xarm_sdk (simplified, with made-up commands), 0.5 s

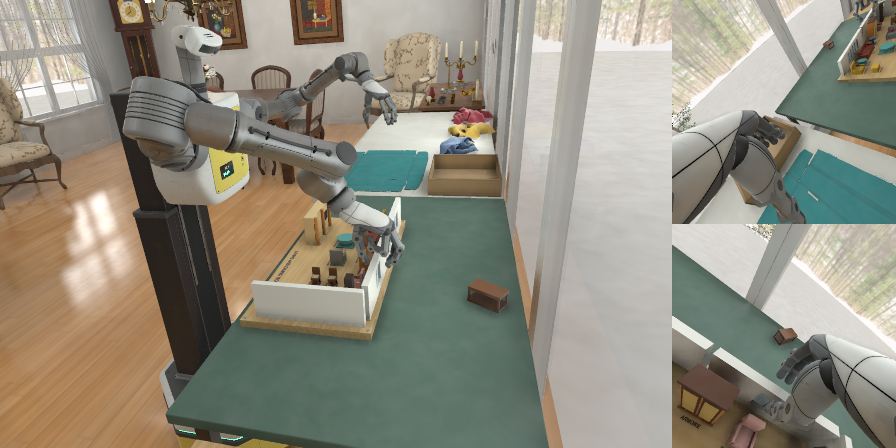R 616 -307 102, 3 0 -100, 100 -1 3, 35, tips 14 25 134, 25 76 135, 7 76 135, -11 45 66. L 473 540 236, 0 0 -100, -87 50 0, 104, tips 9 10 133, 25 -112 135, 7 -113 135, -11 -113 131. Base. Camera 786 -1186 596, -26 88 -41, 97 25 -8
right.set_servo_cartesian([615.7, -306.9, 102.0, 178.5, -0.2, 89.4])
right.set_gripper_position(283)
right.move_thumb(14.4, 25.0, 133.6)
right.move_index(25.0, 75.6, 135.3)
right.move_middle(7.4, 75.9, 134.8)
right.move_ring(-10.7, 45.1, 65.8)
left.set_servo_cartesian([473.2, 540.1, 235.8, 179.9, 0.1, -119.8])
left.set_gripper_position(850)
left.move_thumb(8.8, 10.0, 133.1)
left.move_index(24.9, -112.4, 134.9)
left.move_middle(6.5, -112.6, 135.3)
left.move_ring(-11.3, -113.2, 131.3)
base.move(0.0, 0.0, 0.0)

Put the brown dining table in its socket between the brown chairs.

right.set_servo_cartesian([704.2, -301.8, 119.7, 178.8, -0.2, 77.9])
right.set_gripper_position(615)
right.move_thumb(10.7, 3.7, 133.7)
right.move_index(25.6, 97.4, 135.4)
right.move_middle(6.7, 97.5, 134.9)
right.move_ring(-10.7, 43.4, 71.4)
left.set_servo_cartesian([473.5, 540.3, 235.6, 179.9, 0.1, -119.8])
left.move_thumb(8.8, 9.9, 133.1)
base.move(-0.1, 0.0, 0.0)
